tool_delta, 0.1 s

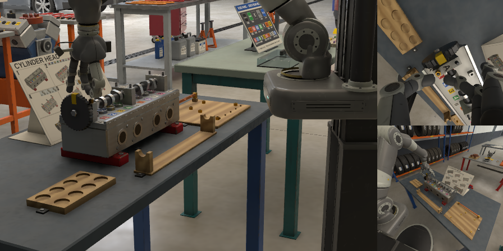R -287 400 1661, -3 100 4, -48 -5 87, 17, tips 0 -23 158, 30 101 174, 0 17 160, -30 98 174. Base. Camera 614, 0 29 96, 100 1 0

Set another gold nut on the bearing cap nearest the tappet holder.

R464520484500499520507t500499500i500517488m500505500r500516490
